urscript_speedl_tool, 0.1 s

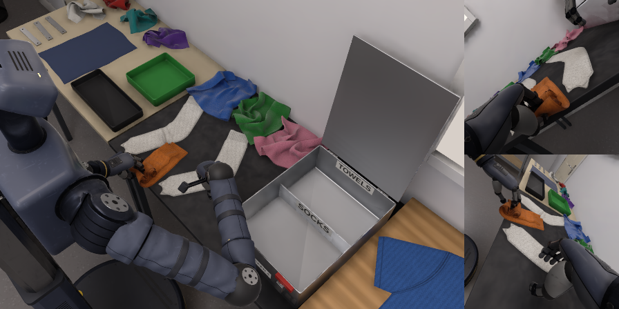R -95 1158 765, 0 100 0, -37 0 93, 53, tips 15 13 124, 21 81 125, 4 81 125, -12 81 122, -27 82 109. L -346 1240 875, 26 94 23, -70 35 -62, 4, tips 16 -42 121, 20 -61 125, 4 -61 124, -13 -58 122, -28 -60 109. Base. Camera 2062, -1 79 61, 100 1 0

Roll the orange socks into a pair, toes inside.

speedl(in_tool([0.000, 0.000, 0.000, 0.00, 0.00, 0.00]), a=5) # right
rq_move(116) # right
set_thumb([0.000, 0.000, 0.000]) # right
set_index([0.000, 0.000, 0.000]) # right
set_middle([0.000, 0.000, 0.000]) # right
set_ring([0.000, 0.000, 0.000]) # right
set_little([0.000, 0.000, 0.000]) # right
speedl(in_tool([0.004, -0.003, -0.007, -0.34, -0.02, 0.01]), a=5) # left
rq_move(255) # left
set_thumb([0.003, -0.004, 0.010]) # left
set_index([0.000, 0.000, 0.000]) # left
set_middle([0.000, 0.000, 0.000]) # left
set_ring([0.000, 0.015, 0.000]) # left
set_little([0.000, 0.000, 0.000]) # left
set_base([0.000, 0.000, 0.00])
